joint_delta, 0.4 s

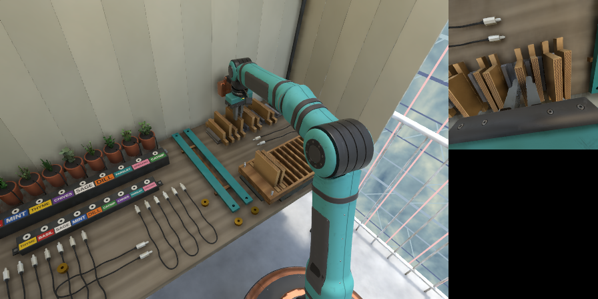R joints 1 16 87 0 77 -14, 817 -12 91, 0 0 -100, -23 97 0, 13. Base. Camera -26 397 805, 66 -27 -70, -36 -93 3

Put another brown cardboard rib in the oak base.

R503490454501552497497 B500500500
